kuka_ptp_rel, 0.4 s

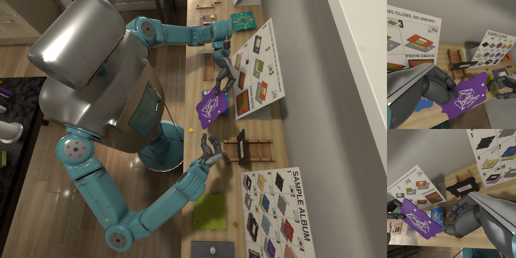R joints 61 43 -48 113 -88 68 -91, 429 -40 1072, -45 83 -32, 75 15 -65, 20, tips 15 29 124, 21 64 125, 4 64 125. L joints 41 44 -13 128 82 -93 102, 413 144 1093, -20 -88 -44, -75 -15 64, 0, tips 16 -41 123, 22 -51 124, 4 -51 125. Torso joints 315. Base. Camera 472 -216 1718, -16 28 -95, 94 32 -6

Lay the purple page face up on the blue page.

R: PTP_REL {A1 0.42, A2 -3.70, A3 -3.49, A4 3.57, A5 -6.15, A6 -0.57, A7 8.07}
R: GRIP(16.6)
R: SET_thumb({thumb_x -0.2, thumb_y 3.0, thumb_z 0.0})
R: SET_index({index_x 0.0, index_y -2.0, index_z 0.0})
R: SET_middle({middle_x 0.0, middle_y -3.0, middle_z 0.0})
L: PTP_REL {A1 0.05, A2 -0.04, A3 -0.06, A4 0.00, A5 -0.04, A6 -0.02, A7 0.04}
